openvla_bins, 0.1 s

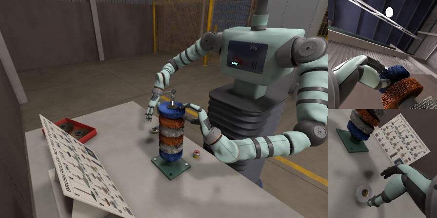R -52 37 956, 1 89 46, -55 39 -74, 69, tips 12 -2 105, 20 80 106, 5 80 106. L 69 10 636, -86 -24 45, 0 88 47, 17, tips 12 -24 105, 20 -54 106, 6 -54 105. Base. Camera 585, 0 -89 -46

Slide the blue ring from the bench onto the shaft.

128 137 134 129 127 128 218 128 128 128 128 128 128 128 128 128 128 128 128 128 128 128 8 128 128 128 128 128 128 128 128 128 128 128 128
